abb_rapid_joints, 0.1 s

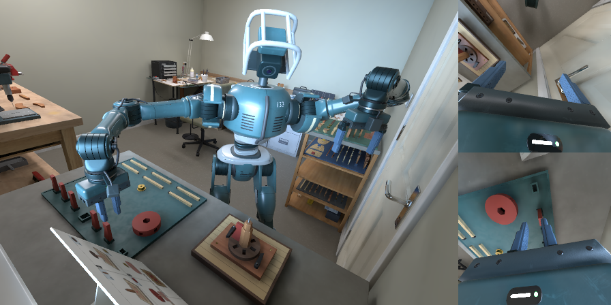R joints 82 71 -79 79 -93 94 -41, 467 -494 120, -1 0 -100, 75 -66 -1, 26. L joints 132 49 -106 105 -59 99 -125, 399 219 320, 0 0 -100, 0 100 0, 110. Torso joints 370. Base. Camera 944 -261 575, -88 15 -46, 11 99 10
T_ROB_R: MoveAbsJ [82.2,70.8,-78.9,78.8,-93.0,93.9,-41.3], vmax, fine, tool0;
T_ROB_R: g_MoveTo 26.0;
T_ROB_L: MoveAbsJ [132.5,48.9,-105.7,105.0,-59.3,99.5,-125.2], vmax, fine, tool0;
T_ROB_L: g_MoveTo 110.0;
Set_torso [369.6];
Set_base [0.0,0.0,0.0];

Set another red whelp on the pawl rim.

T_ROB_R: MoveAbsJ [80.7,71.2,-79.1,75.4,-93.6,91.6,-45.0], vmax, fine, tool0;
